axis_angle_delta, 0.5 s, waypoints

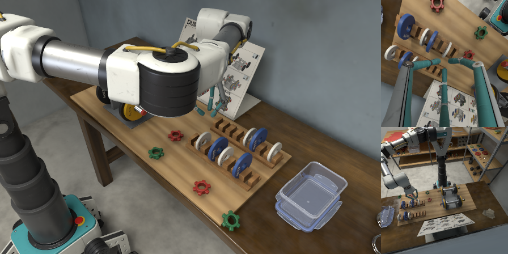R 519 -370 179, 1 0 -100, 1 100 0, 24, tips 0 -19 200, 16 9 200, -16 9 200. Base. Camera -70 -881 797, 53 53 -66, 71 -71 0

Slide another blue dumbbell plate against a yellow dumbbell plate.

position: -1.8 -6.4 -4.6; rotation: -0.74 0.67 -0.04 0.3; gripper: 2.4; thumb: 0.0 0.0 0.0; index: 0.1 0.0 0.0; middle: 0.0 0.0 0.0
base: 0.0 0.0 0.0
